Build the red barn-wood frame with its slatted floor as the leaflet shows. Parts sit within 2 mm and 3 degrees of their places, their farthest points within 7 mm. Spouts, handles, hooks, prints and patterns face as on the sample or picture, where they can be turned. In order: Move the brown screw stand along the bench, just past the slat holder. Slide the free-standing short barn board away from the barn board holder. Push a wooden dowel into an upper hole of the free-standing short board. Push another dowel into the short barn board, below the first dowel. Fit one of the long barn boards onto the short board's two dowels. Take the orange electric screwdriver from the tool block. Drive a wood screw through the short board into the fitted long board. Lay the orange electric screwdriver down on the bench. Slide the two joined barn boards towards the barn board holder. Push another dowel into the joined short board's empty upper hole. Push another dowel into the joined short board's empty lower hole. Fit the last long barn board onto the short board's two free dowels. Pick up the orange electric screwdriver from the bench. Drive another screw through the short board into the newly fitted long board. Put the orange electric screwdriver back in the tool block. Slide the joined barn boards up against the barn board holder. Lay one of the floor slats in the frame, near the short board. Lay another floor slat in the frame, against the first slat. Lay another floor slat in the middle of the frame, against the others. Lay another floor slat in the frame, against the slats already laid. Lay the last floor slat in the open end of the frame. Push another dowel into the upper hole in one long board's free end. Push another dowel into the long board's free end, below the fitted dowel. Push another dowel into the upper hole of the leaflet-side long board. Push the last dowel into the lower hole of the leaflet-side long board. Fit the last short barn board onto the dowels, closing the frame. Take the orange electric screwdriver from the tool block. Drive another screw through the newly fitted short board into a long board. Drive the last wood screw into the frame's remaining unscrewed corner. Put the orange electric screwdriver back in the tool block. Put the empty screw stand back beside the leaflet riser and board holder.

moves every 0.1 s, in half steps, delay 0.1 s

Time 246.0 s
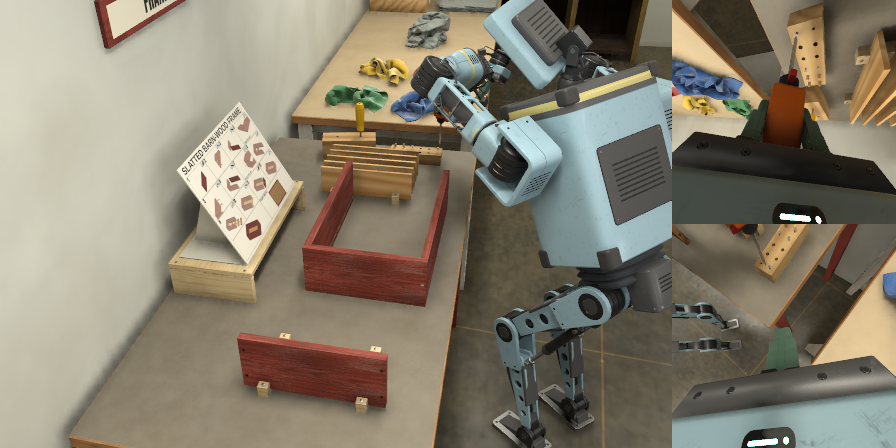C533 R620736809452582469445500584000e705703778 L582732778454577545431501427042e562671693

L496506503
L494508503
L494508503
L496504503
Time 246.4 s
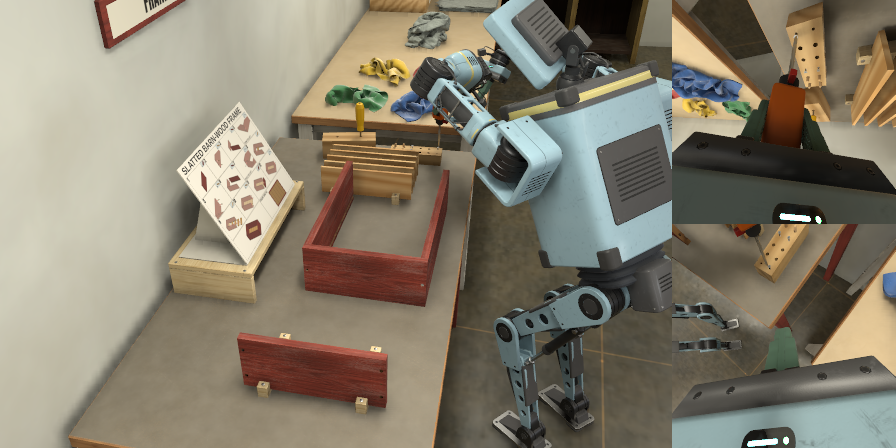C533 R620736809452582469445500584000e705703778 L581734779454577544430500428042e562672694

L498502500
L500504500
L500508500
L500510500
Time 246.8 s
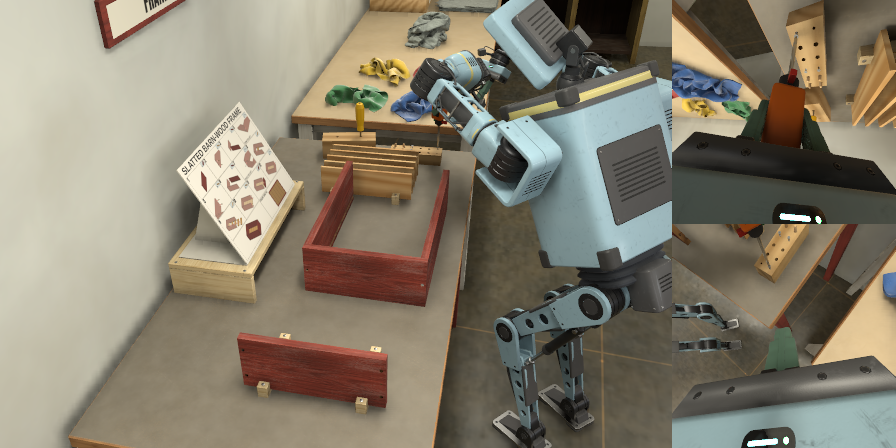C533 R620736809452582469445500584000e705703778 L581734779454577545431500428042e562672694

L500514498
hold
hold
L500510500
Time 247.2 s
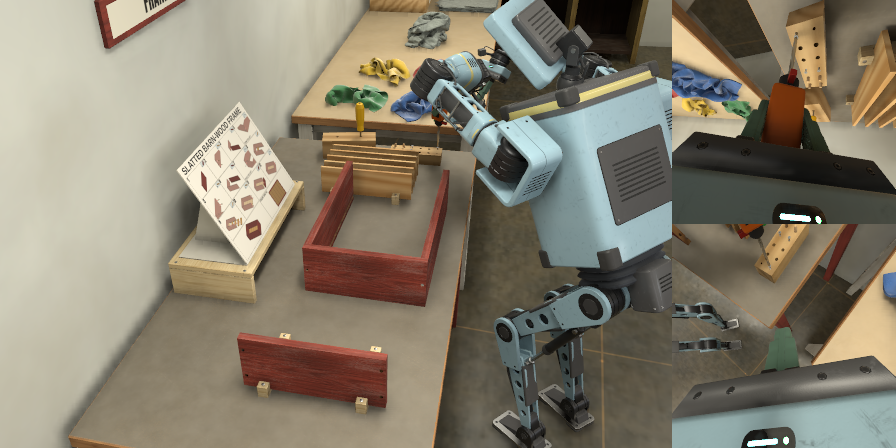C533 R620736809452582469445500584000e705703778 L581735779454576545431500428042e562673694

hold
hold
hold
hold
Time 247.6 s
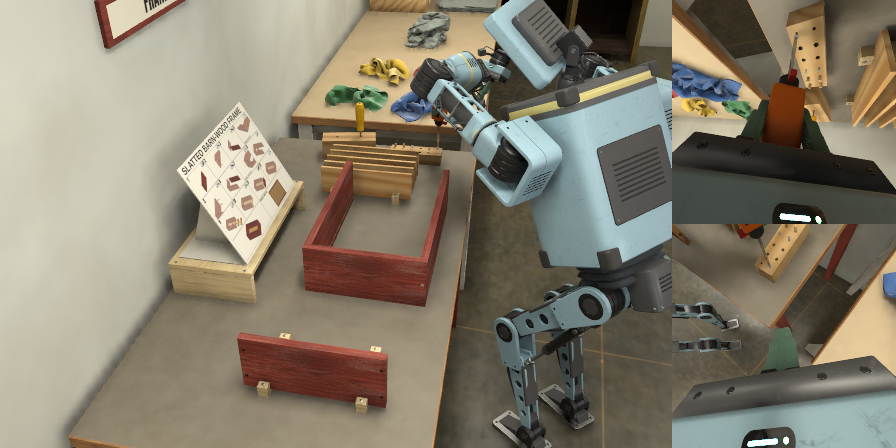C533 R620736809452582469445500584000e705703778 L581735779454576545431500428042e562673694

hold
R505500491
R511500478
R522500458
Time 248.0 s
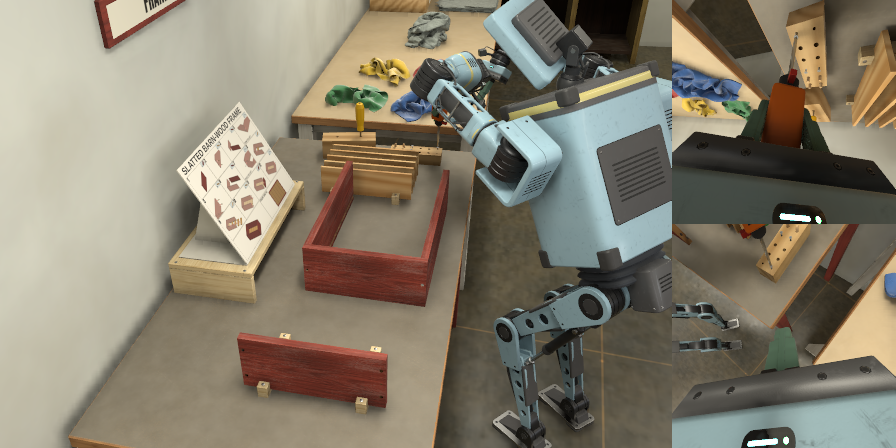C533 R620736808452582469445500584000e706703778 L581735779454576545431500428042e562673694

R531502440
R536502433
R536500433e564500496
R525500451 L500506498
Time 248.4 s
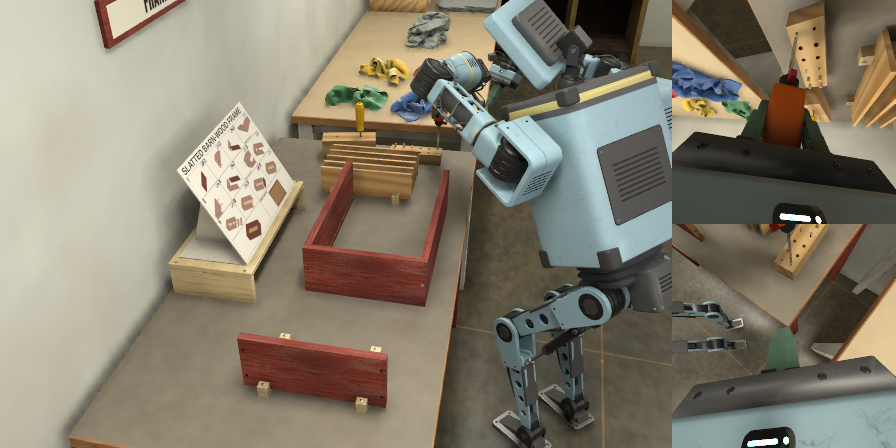C533 R627736795452582469446500584000e719705778 L581735779454576545431500428042e562673694

R515500469 L500502498
R506500487 L500492500
L500482500
R500500500 L500468500
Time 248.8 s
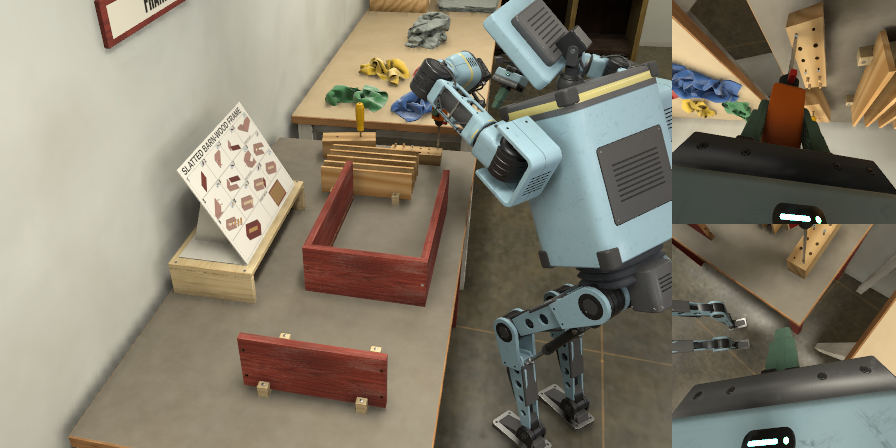C533 R630736789452582469446500584000e726705777 L581734779454577544430500428042e562673694

L500462500
L500456500
L500452498
L500434488e503462483
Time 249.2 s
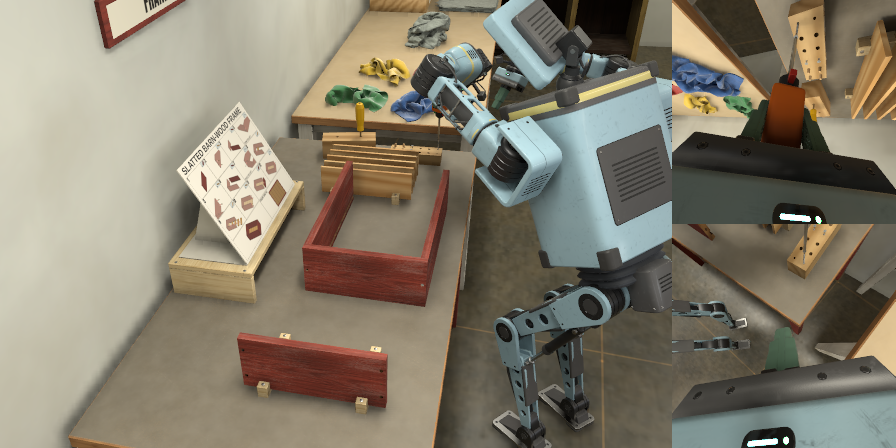C533 R630736789452582469445500584000e726705777 L581726779454577544431500428042e562669692

L500418478e500452474
L501408469
L502408463
L501418467
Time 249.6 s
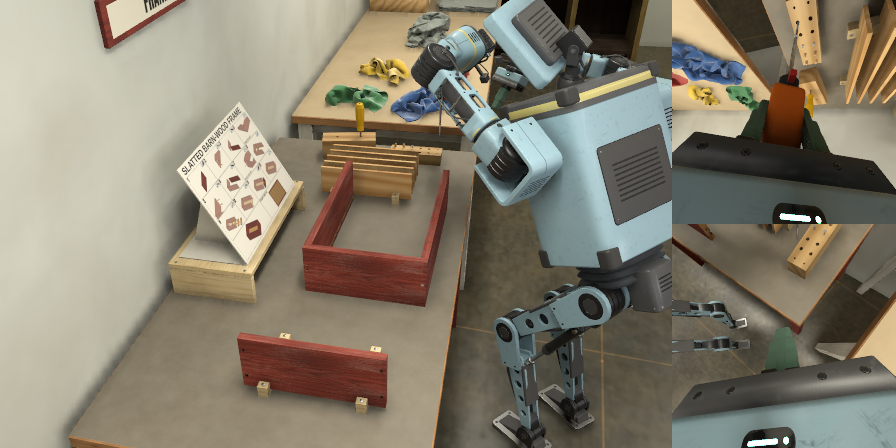C533 R630736789452582469445500584000e726705777 L581708774454577544431500428042e562660687

L502430473
L499450482
L500470488
L499486494e496502499
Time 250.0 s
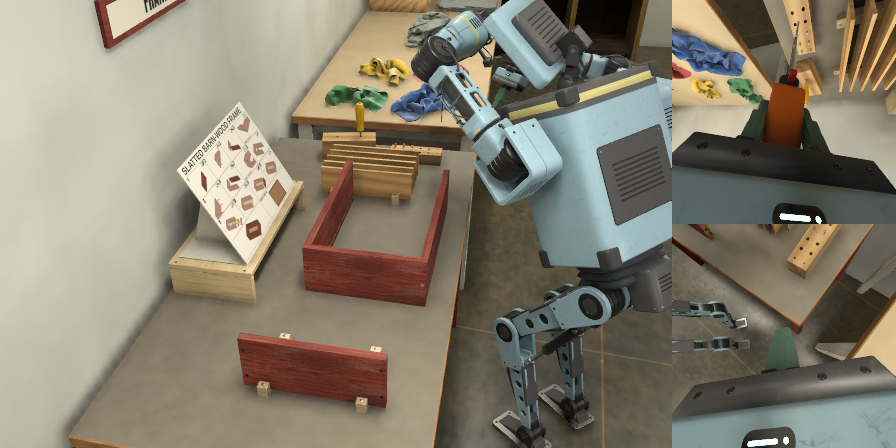C533 R630736789452582469445500584000e726705777 L581695769454577544431500428042e561653681

hold
L500500500
hold
hold
hold
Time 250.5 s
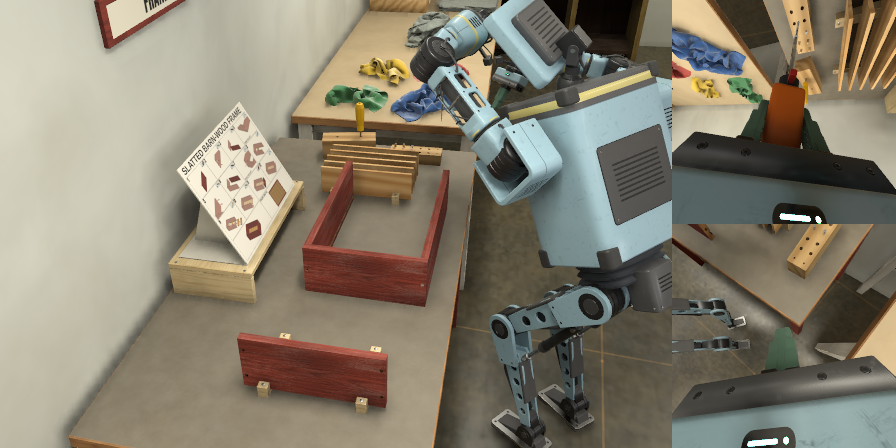C533 R630736789452582469445500584000e726705777 L581694768454577544431500428042e560654681

B500502504
B500506515
B500512530
B500519544
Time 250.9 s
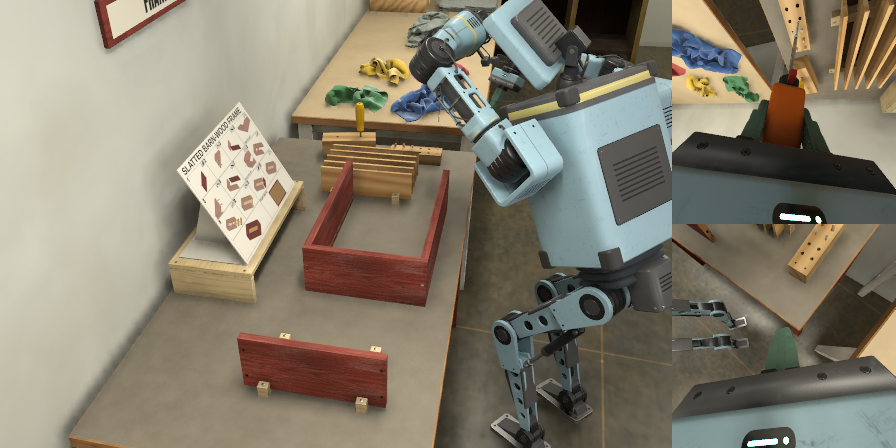C533 R625736787453582467443500582000e723705777 L576694765452577542433499426042e559654679

L493498497502500500500 B501524556
B500527565
B500528569
B500529570
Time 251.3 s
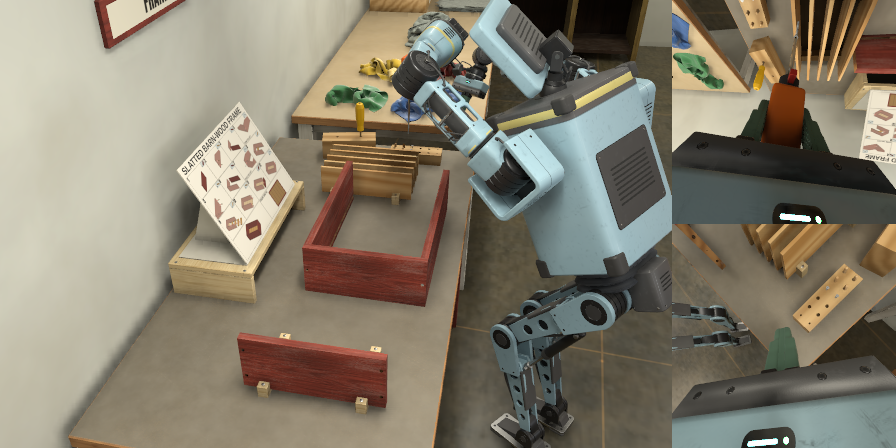C533 R591736771460582459429500571000e693705779 L547694741446577534447500415042e547654655

B500527566
B499524559
L504498501 B500520549
B500515536
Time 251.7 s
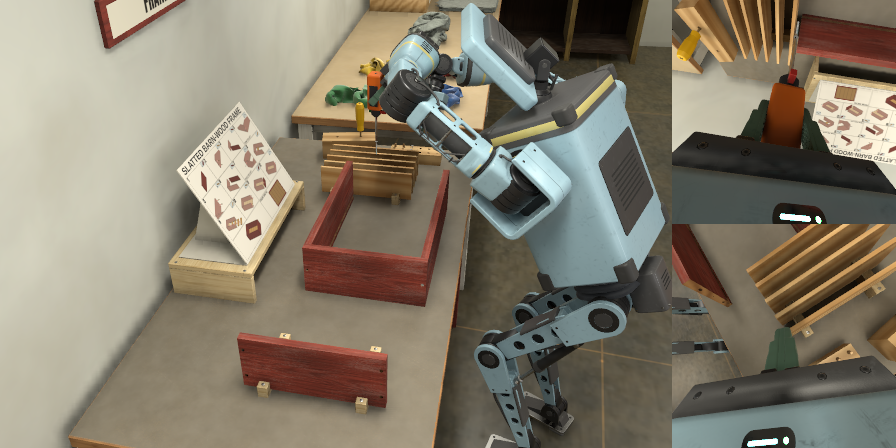C533 R558736747469582453417500555000e655705775 L521694708440577523465500406042e538654623

B500508520
B501503509
B503504511
B505509525
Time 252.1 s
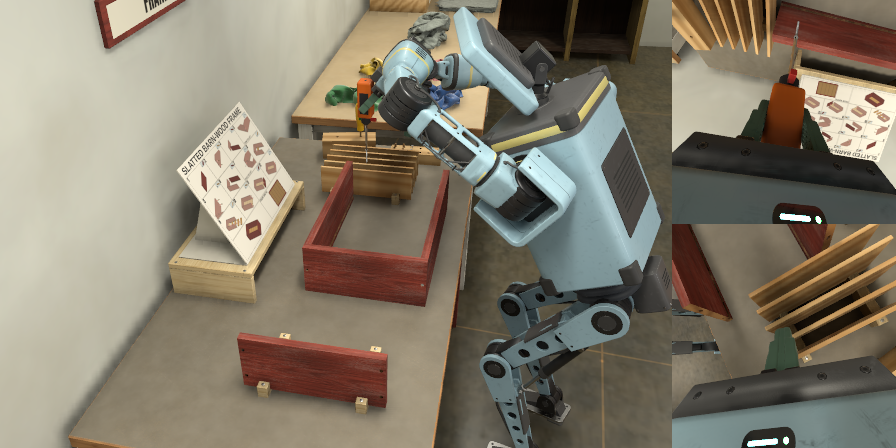C533 R550736739471582451414500550000e642705771 L515694698439577519470500405042e536654611

B508515541
B510521554
B512525563
B513526568
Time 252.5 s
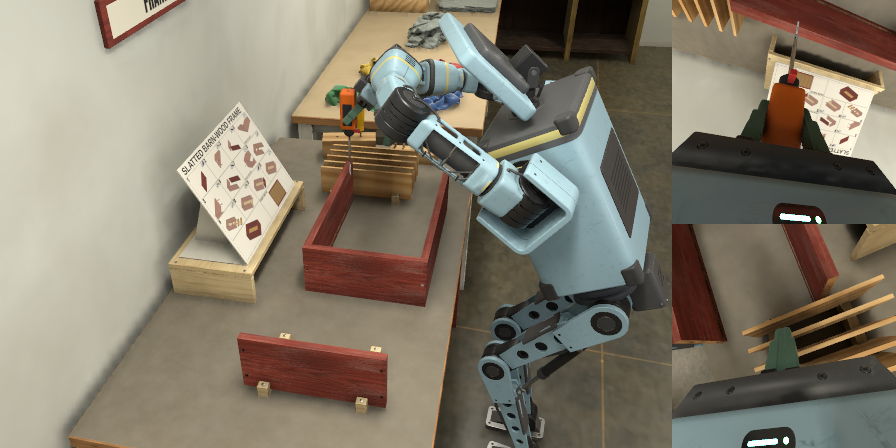C533 R529736720478582447408500538000e620705766 L500694675437577510484500401042e533654595

R502500500 B513527570
B512526567
B511524561
B509520552
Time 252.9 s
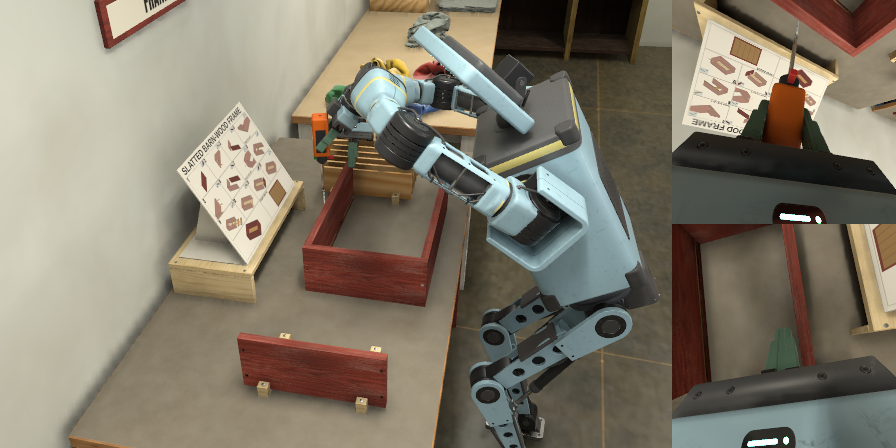C533 R502736685490582444402500518000e581705750 L483694636436577497504500400042e532654564

B507515539
B505509526
hold
hold
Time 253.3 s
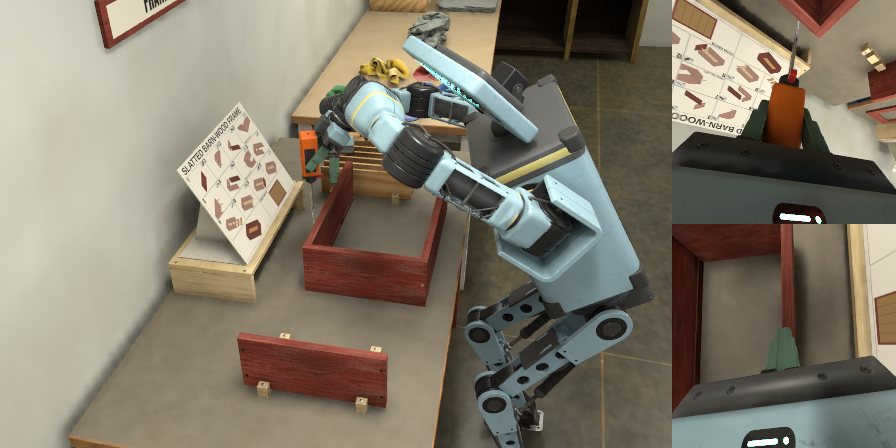C533 R491736666496582443400500507000e560705736 L478694614437577491515500401042e534654546

hold
hold
hold
hold
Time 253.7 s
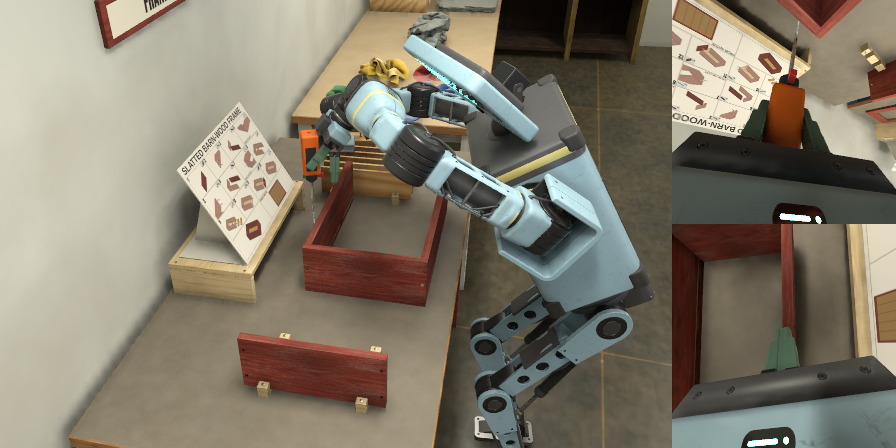C533 R492736667495582443400500508000e560705736 L478694616436577490515500401042e534654546

hold
hold
L499498494504498499500
L498498486508498497500
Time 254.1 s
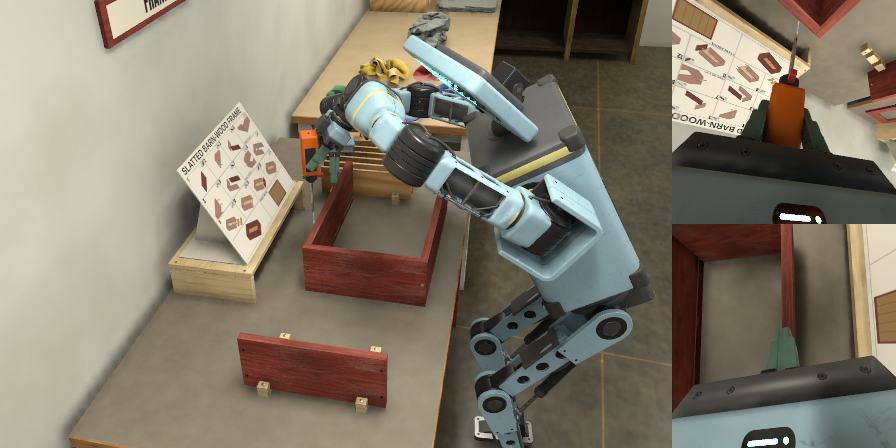C533 R492736667496582443400500508000e560705736 L478694615437577491515500401042e534654546

L496500474515496493500
L494500464523492492500
L491500455529490489500
L488502449530488487500
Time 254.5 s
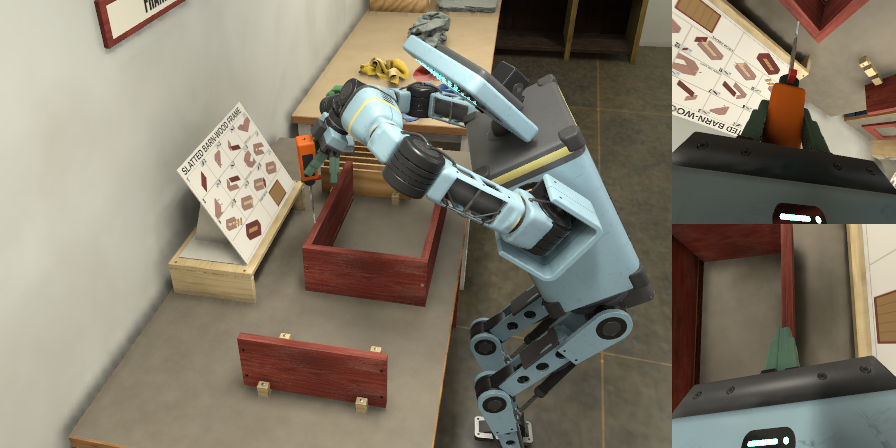C533 R492736667496582443400500508000e560705736 L477694609441581499520513403042e534656538

L490504449532488485500
L490506451532488483500
L490512453530486483500
L491518455529486481500
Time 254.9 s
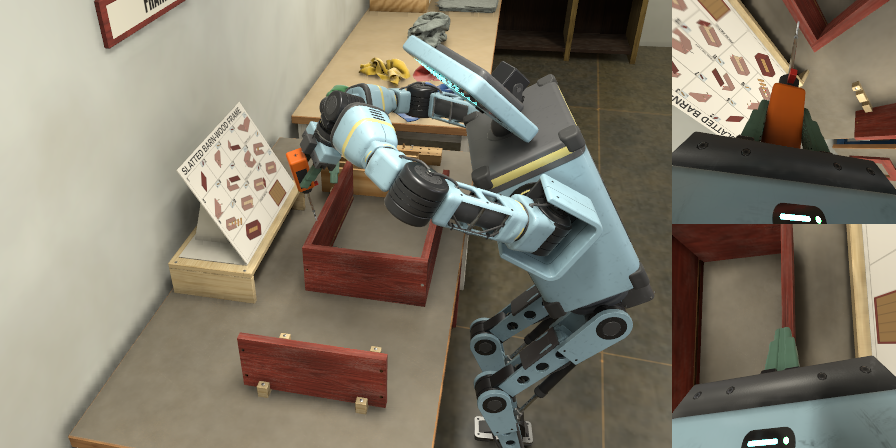C533 R492736667496582443400500508000e560705736 L474696598451586514532532411042e534662523

L493522459529486481500
L493528457527486479500
L494534461527486477500
L494536462527486477500e508534462
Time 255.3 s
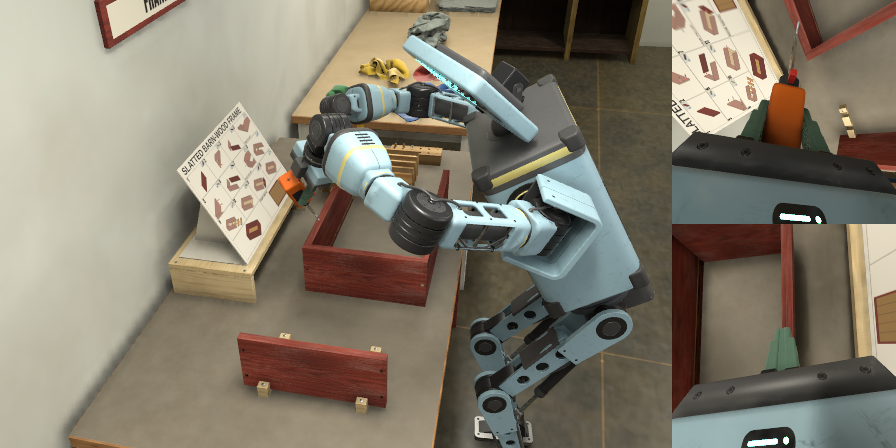C533 R492736667496582443400500508000e560705736 L472702589463589528547544424042e535670512

L494538464527486477500e508536464
R500500498500500500540 L494540462524486476500e509534468
R498500488500500500540 L494540462522486474500
R494502475502502500540 L494540462522486474500
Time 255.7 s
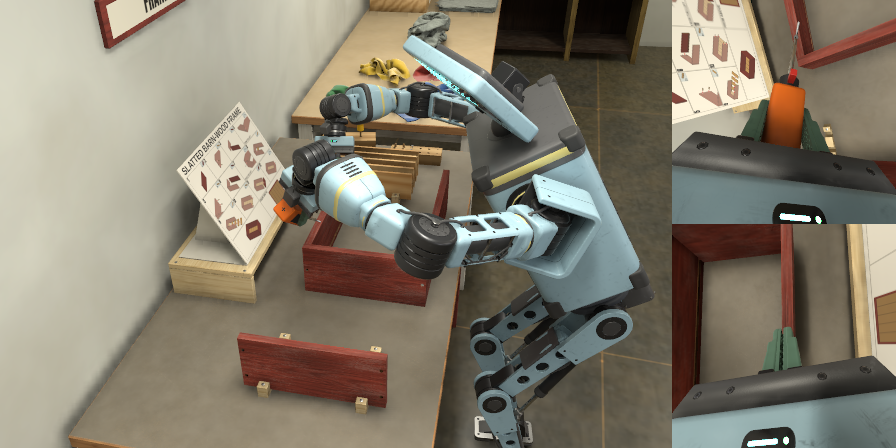C533 R491736666496582443400500508009e560705736 L471711581476588542564547439042e537679504

R488502451504504499533 L494540464522486472500
R483504430506506499500 L494538462522488472500
R479506410508508499500e450488443 L494538462520488472500
R477508398510510498500e446486432 L494540462518488471500
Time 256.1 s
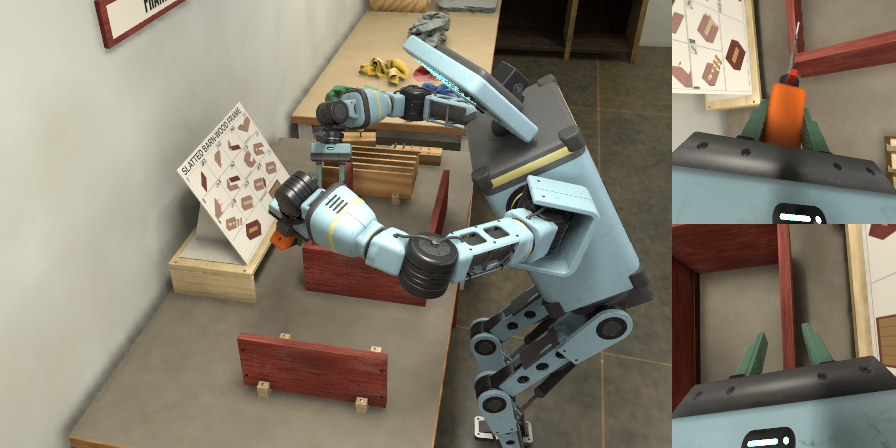C533 R488737654494584446401501511049e554705730 L469720573490583554579540453042e538687500

R475506397508510499500e447486425 L496538462517488469500
R475508397508510499500e450486419 L496538462517488467500
R475504397508510501500e456482414 L496538462515490467500
R477504396508510501500 L494538464513490468500
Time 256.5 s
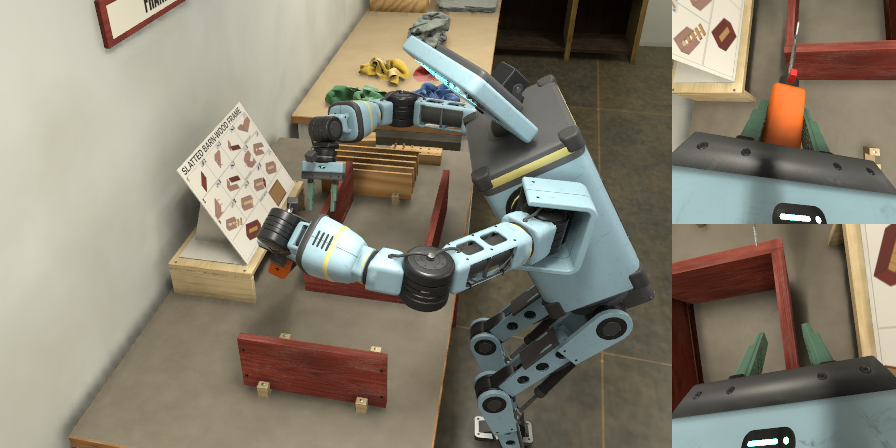C533 R483739631492588453402501519049e542702714 L468728565504577564591524465042e537694499

R479506406508508501500 L494536462513490468500
R481506422506508499500 L496532464511492470500
R487502445504506499500 L498524474508494476500
R493502469 L497514484506496485500
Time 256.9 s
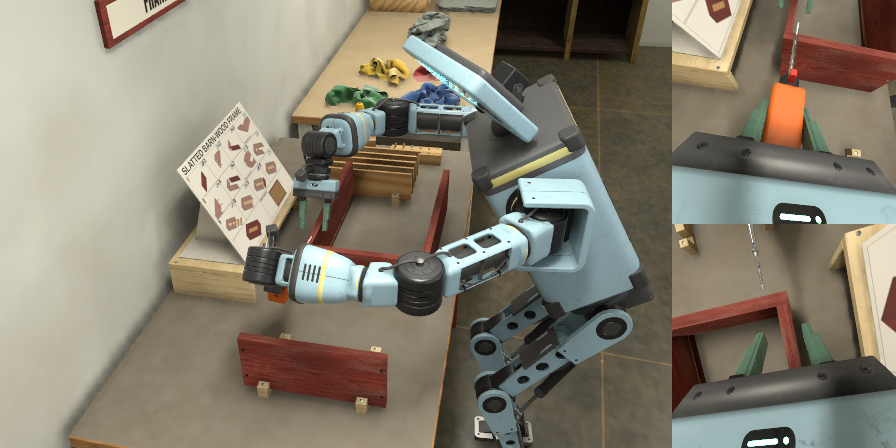C533 R478740613490590458403501525049e535699694 L467735557516569571596506472042e534700503

R496500487
R499500496 L500500498
L502498500
hold
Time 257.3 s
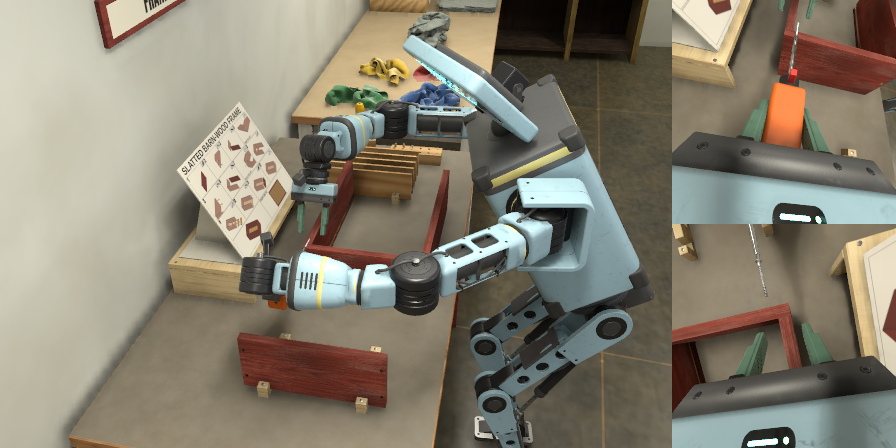C533 R477740609489590459403500525049e534699689 L466738555519566573597500474042e533701505

hold
R495510495502502500500 L500504500
R492522487 L500510498
R494542487 L500520498
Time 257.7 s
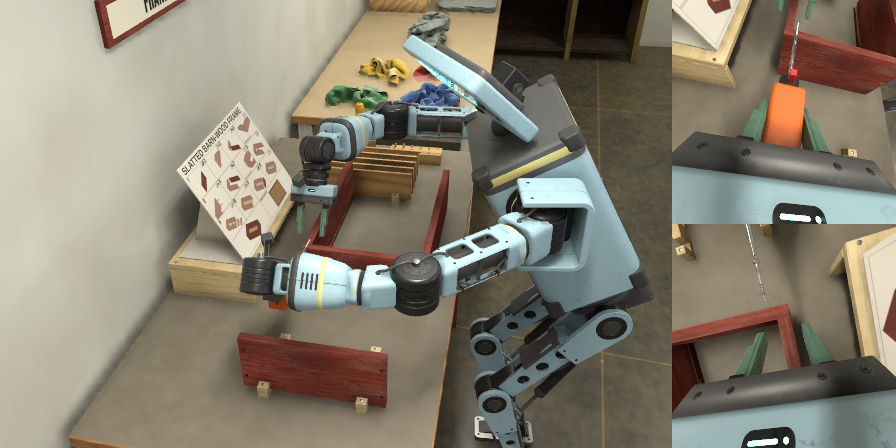C533 R477741608489591459404500526049e534699688 L467738555519566573597500474042e533701505

R494560491e501528492 L500528498
R497564496e502528498 L500538498500500498500
R500556498e502526500 L500542498
R500538500 L502540498
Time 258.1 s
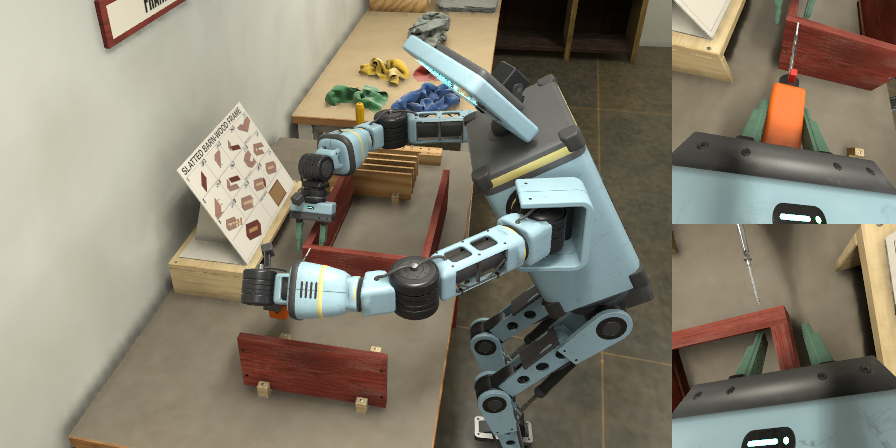C533 R476754606489591460404500526049e534705686 L466746555520566573597500474042e533704506

R500520500500498502460 L502532498
R502510500500500502460 L502522498
R502502502500500500460 L500514498
hold
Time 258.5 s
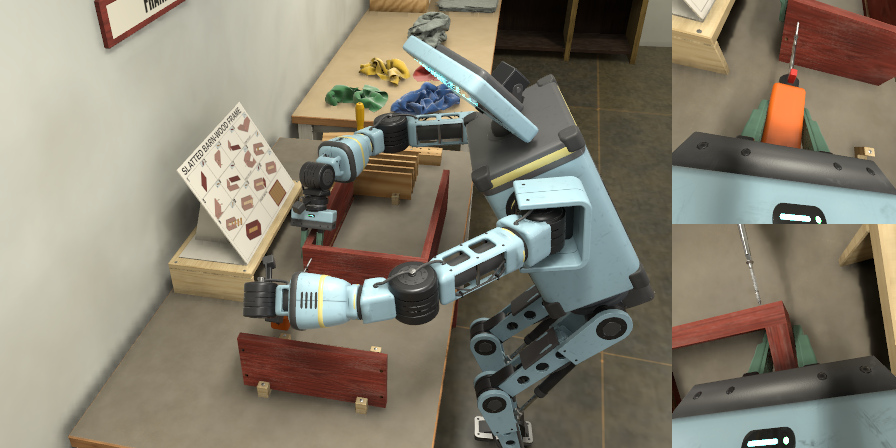C533 R475758606489591460403499526020e534708686 L467752554520566573597499474042e533708506

R500498500 L502500500
hold
hold
L498500500
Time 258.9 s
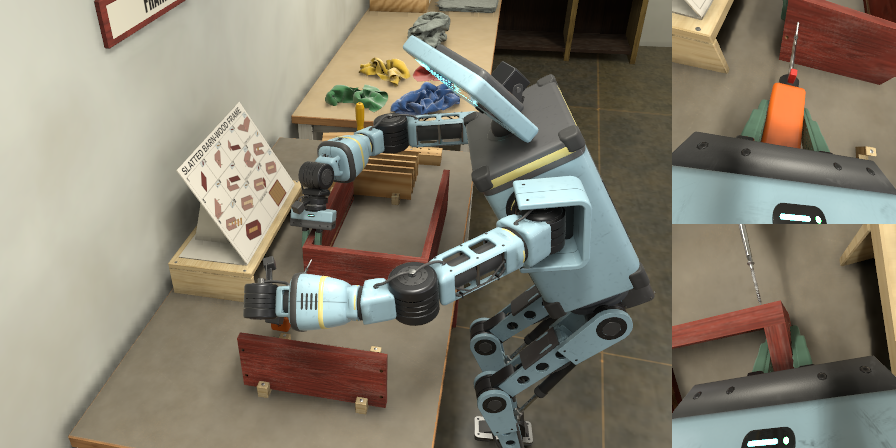C533 R476758606490591459403500525019e534708686 L467753554520566573597500474042e533708506

L496504503
L496510503
L494516503
L490520504498500500500
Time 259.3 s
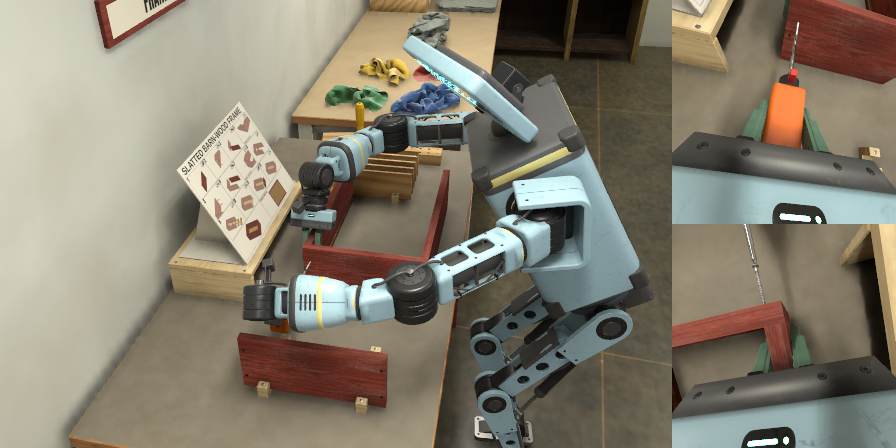C533 R476758606490591459403500525019e534708686 L466755555520566573597500474042e532709507

L491524506
L490522504
L492518503
L494512503498500502500
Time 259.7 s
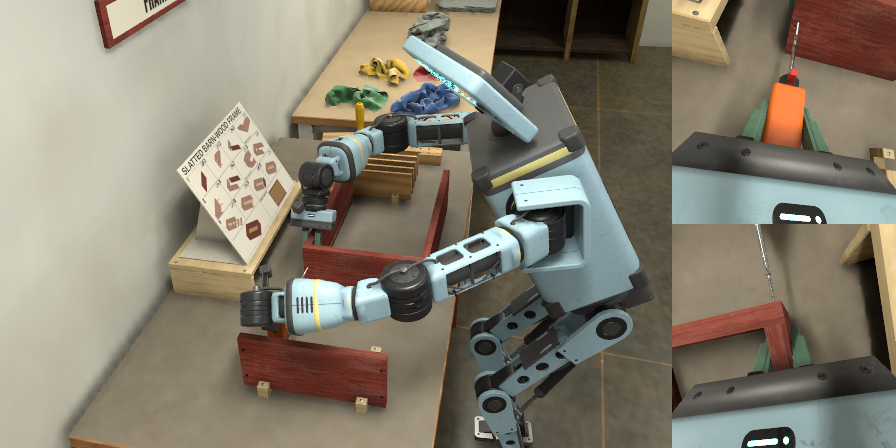C533 R476758606490591459403500526019e534708686 L464760556520566572597500474042e530711512

L498506502
L500502500
L500502500
L501502504502500500500
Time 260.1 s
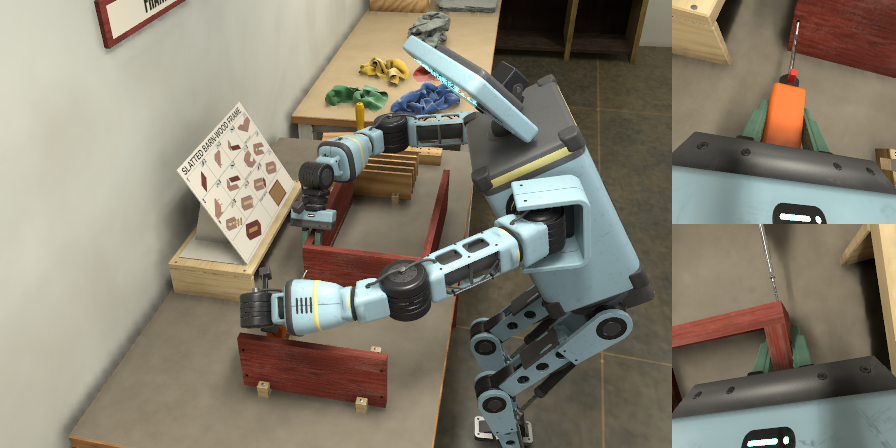C533 R476758606490591459403500526019e534708686 L463762556519567571597500474042e529712514

L501502506
L503504506502500500500
L503504506
L501504504502500500500
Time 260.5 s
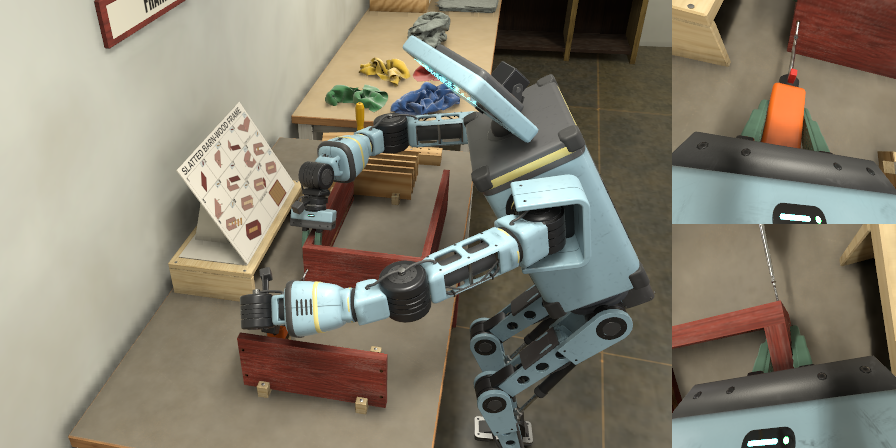C533 R476758606490591459403500526019e534708686 L464763557520566572596500474042e529713514

L501504504
hold
L502500502
L502500502
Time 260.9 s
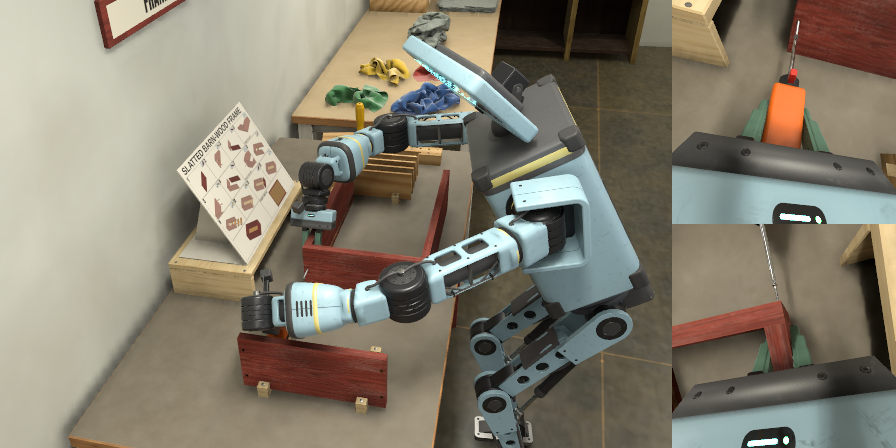C533 R476758606490591459403500526019e534708686 L464764558520566573596500474042e529714514

L501498504
L501498504
L501496504
hold
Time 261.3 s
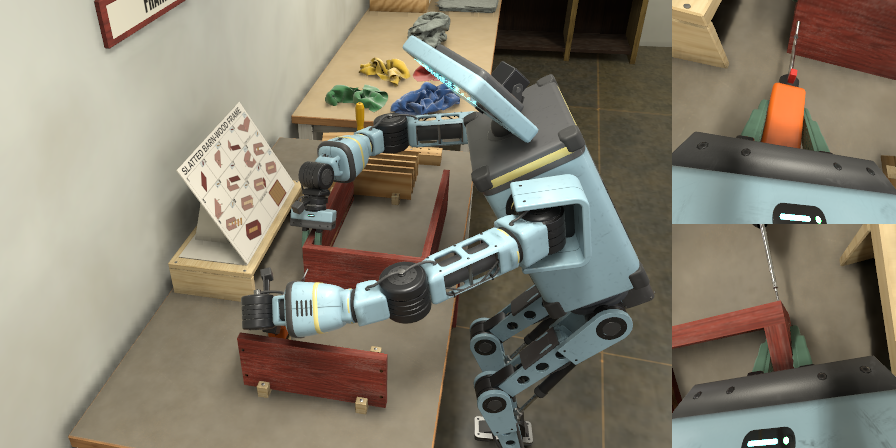C533 R476758606490591459403500526019e534708686 L464764559520566573596500474042e529714514

L502498500502500500500
L502498500
hold
L500498500
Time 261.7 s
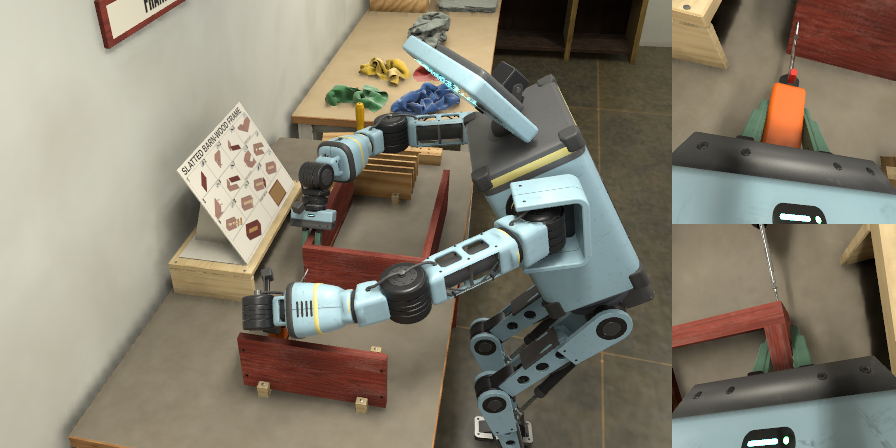C533 R476758606490591459403500526019e534708686 L464764559520565573597500474042e529714514

hold
L500498502
L501498504
L503500506
L504500510
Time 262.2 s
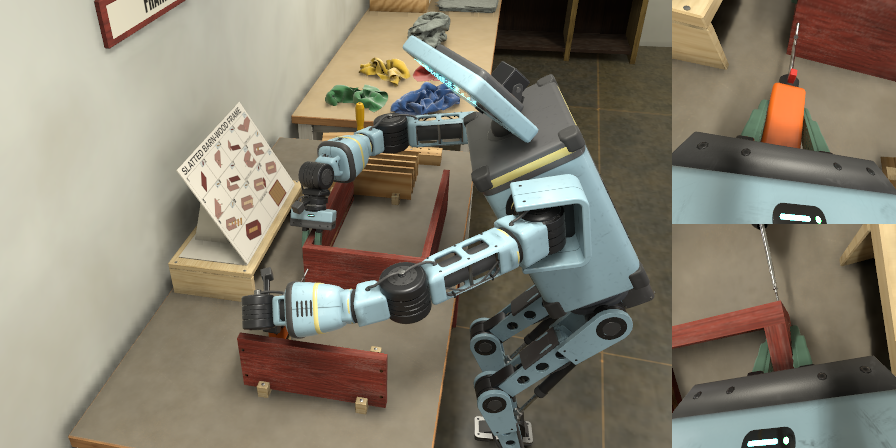C533 R476758606490591459403500526019e534708686 L464764560520565573596500474042e529714514

L504500513502500500500
R500498498 L505500515
R499498496 L505500515
R499498494 L503498516
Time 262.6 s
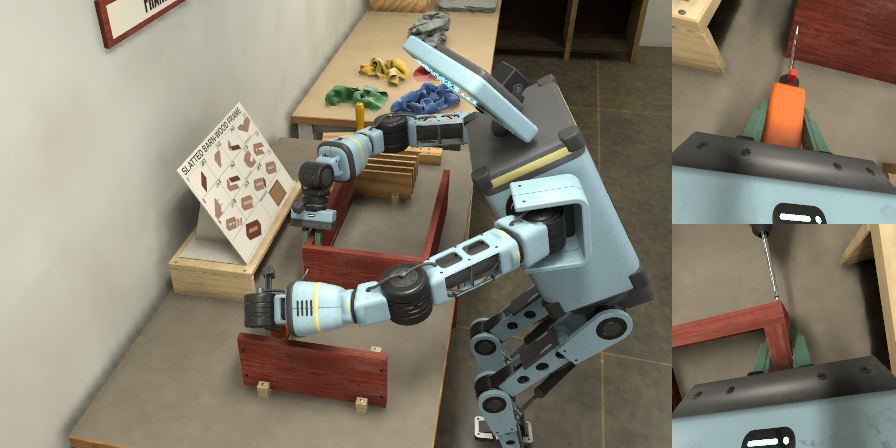C533 R476758606490591459403500526019e534708686 L465764562520565574597500474042e530715513

R498498490 L504498522
R498498488 L504498528502502500500
R498498486 L505498532
R497498484 L507498533
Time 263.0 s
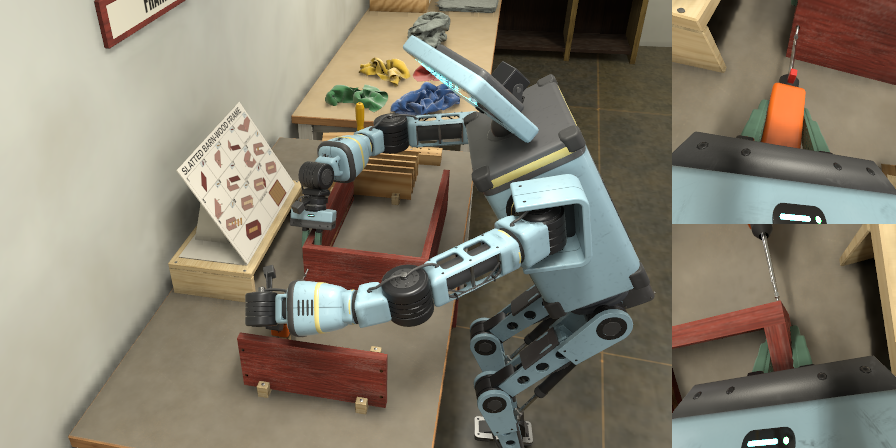C533 R476758606490591459403500526019e534708686 L465764562519566573597500475042e530714512

L507498533
R497498482
L507500533
hold
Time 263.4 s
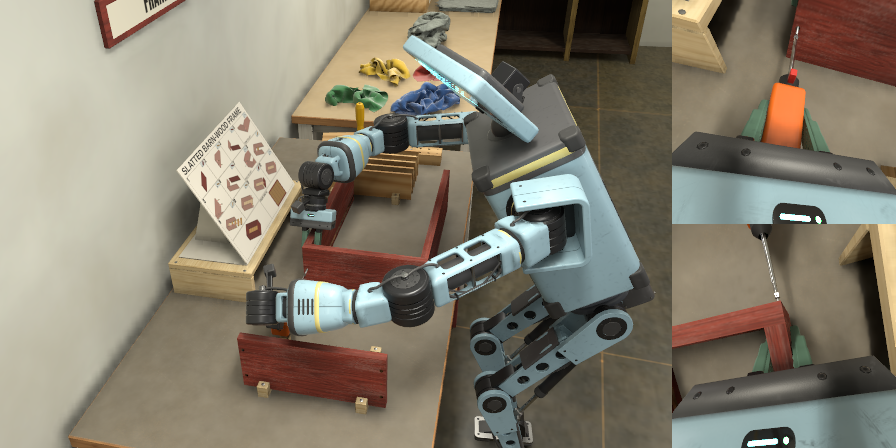C533 R475758607490591459403500526019e534708686 L465764563519566573597500475042e530714512

L508502535
hold
hold
hold
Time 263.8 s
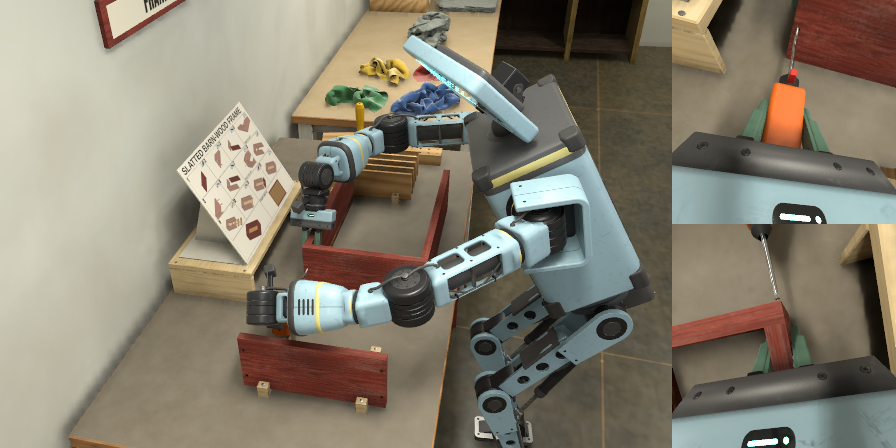C533 R475758607490591459403500526019e534708686 L465764563519565573597500476042e531714512

L505502534
L505502534
L507500533
L507500533
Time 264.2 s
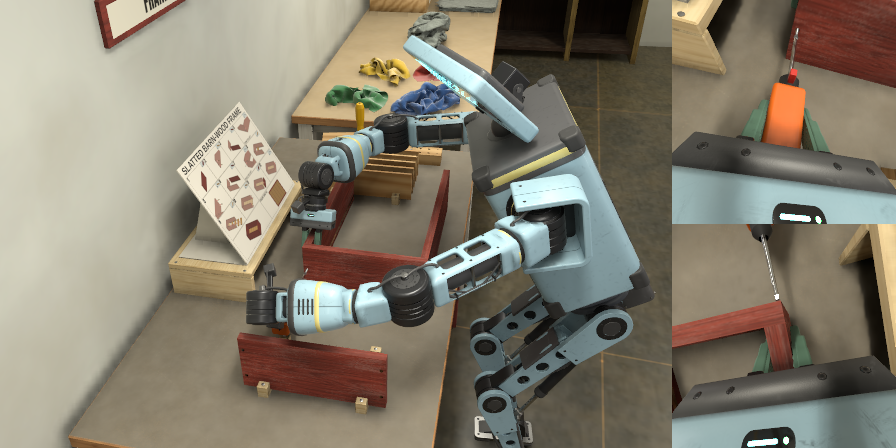C533 R475758607490591459403500526019e534708686 L465764563519565573597500475042e530715512

hold
L505502534
L505502534
L507502533
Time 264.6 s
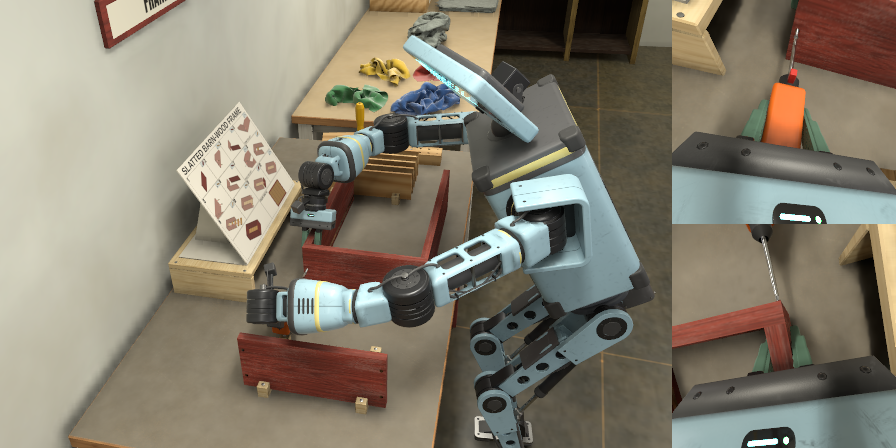C533 R475758607490591459403500526019e534708686 L465764564519565573597500475042e530714512

L507502533
L507502533
hold
L505502534
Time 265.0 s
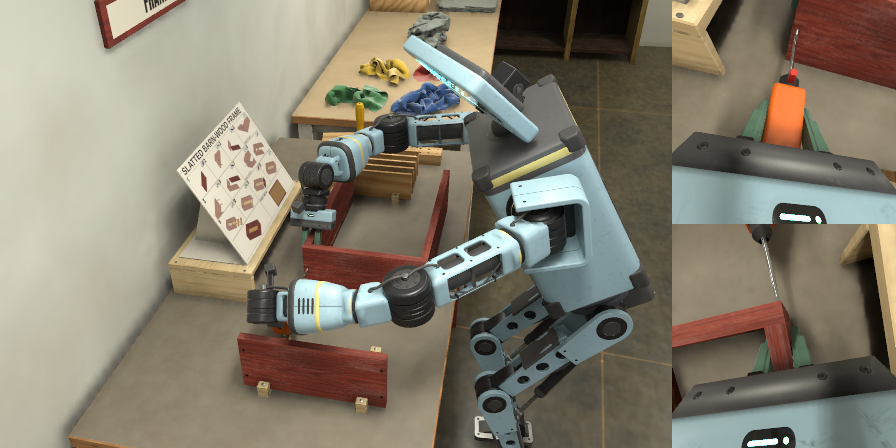C533 R475758607490591459403500526019e534708686 L466764564519565573597499476042e531714512

L505502534
hold
L507500533
L507500533
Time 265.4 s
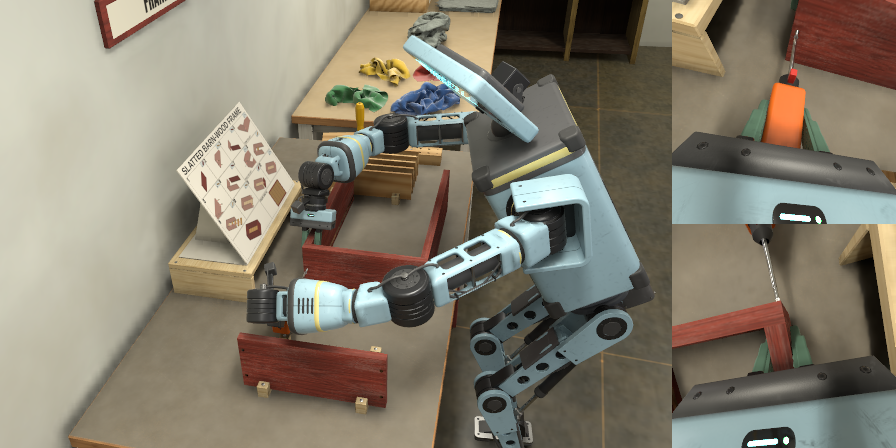C533 R475758607490591459403500526019e534708686 L466764565519565573597499475042e530715512

L506502536
hold
hold
L507502533e497496505
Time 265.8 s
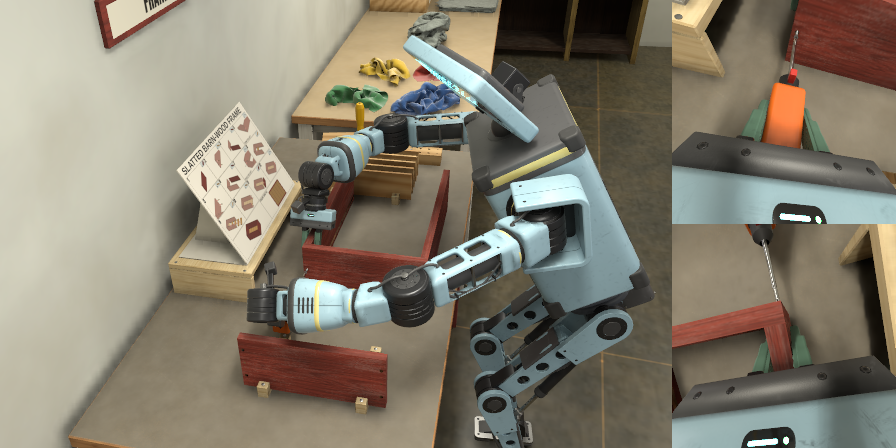C533 R475758607490591459403500526019e534708686 L466764565519565573597499475042e530715512

L507502533
L507500533
L507502533
L505502534
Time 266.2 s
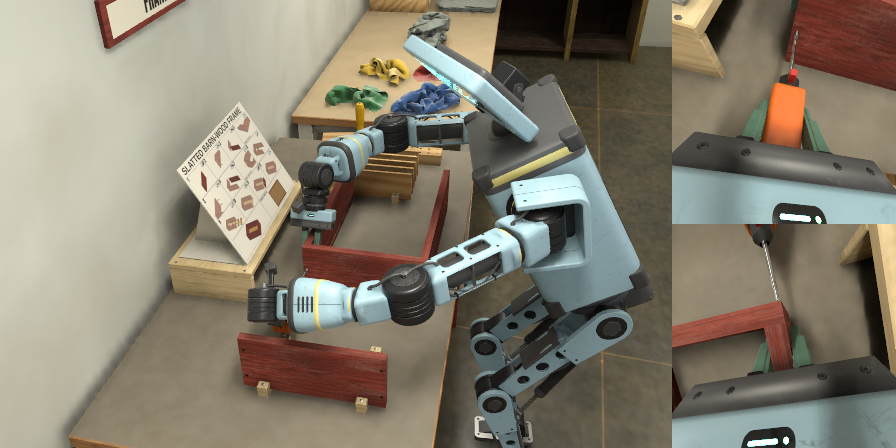C533 R475758607490591460403500526019e534708686 L466764565519565573597499476042e530713512

L505502534
hold
hold
hold
